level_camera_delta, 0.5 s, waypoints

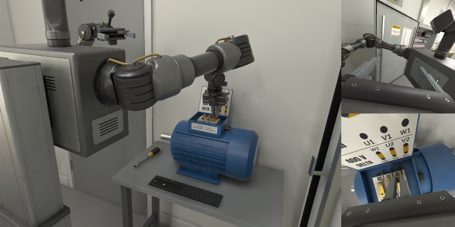R 233 393 1112, 15 95 28, 88 0 -47, 9. L -208 28 1010, 53 7 -85, -85 6 -52, 110. Base. Camera 701, 1 33 94, 100 -2 0

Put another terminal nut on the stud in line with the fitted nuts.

R500500500500500501515 L500500500 B500500500
